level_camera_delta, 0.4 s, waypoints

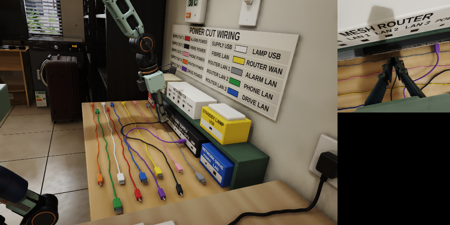R 0 330 810, 29 94 14, 43 0 -90, 11. Camera 1129, 3 36 93, 100 -8 0

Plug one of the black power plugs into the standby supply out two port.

R503512502500510500489
